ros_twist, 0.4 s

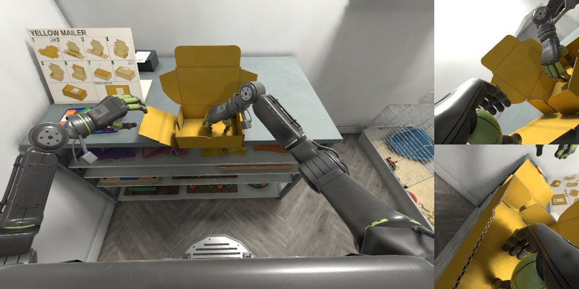R 547 -13 18, 15 -1 -99, 6 100 0, 46, tips 15 16 124, 21 77 125, 4 77 125, -12 78 122, -28 80 109. L 499 252 141, 57 -29 -76, -48 64 -60, 46, tips 15 -16 125, 21 -77 125, 4 -77 125, -13 -78 122, -27 -80 109. Base. Head -1 54. Camera 93 -1 536, 59 -1 -81, -2 -100 0

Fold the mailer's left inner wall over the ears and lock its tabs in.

right_twist: {linear: {x: 0.000, y: 0.000, z: 0.000}, angular: {x: 0.00, y: 0.00, z: 0.00}}
right_gripper: {position: 0.051}
right_thumb: {thumb_x: 0.000, thumb_y: 0.000, thumb_z: 0.000}
right_index: {index_x: 0.000, index_y: 0.002, index_z: 0.004}
right_middle: {middle_x: 0.000, middle_y: 0.000, middle_z: 0.000}
right_ring: {ring_x: 0.000, ring_y: 0.000, ring_z: 0.000}
right_little: {little_x: 0.000, little_y: 0.000, little_z: 0.000}
left_twist: {linear: {x: 0.000, y: 0.048, z: -0.032}, angular: {x: -0.14, y: 0.28, z: 0.08}}
left_gripper: {position: 0.038}
left_thumb: {thumb_x: 0.001, thumb_y: -0.009, thumb_z: 0.000}
left_index: {index_x: 0.000, index_y: 0.006, index_z: 0.000}
left_middle: {middle_x: 0.000, middle_y: 0.003, middle_z: 0.000}
left_ring: {ring_x: 0.000, ring_y: 0.005, ring_z: 0.000}
left_little: {little_x: 0.000, little_y: 0.005, little_z: 0.000}
cmd_vel: {linear: {x: 0.000, y: 0.000}, angular: {z: 0.000}}
head: {pan: 0.00, tilt: 0.00}
